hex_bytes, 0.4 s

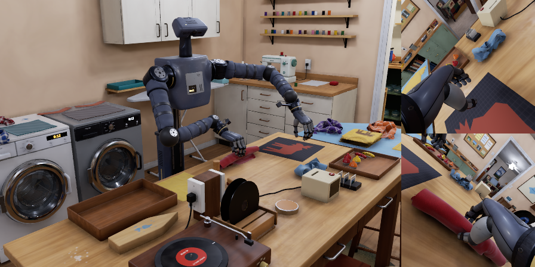R 195 690 1832, 27 94 -21, 74 -34 -59, 31, tips 17 13 125, 21 60 127, 3 58 126, -13 54 122, -28 51 110. L 520 626 1907, 0 100 0, -54 0 84, 44, tips 15 -18 124, 21 -76 125, 4 -76 126, -12 -77 122, -28 -79 109. Base. Camera 734, -1 30 95, 100 2 0

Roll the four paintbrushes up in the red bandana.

80465A800A8A803803D3E8008008008008008008008008008008008008008008008008008008008008008B8800800800800800800800800800800800800800800800800800800
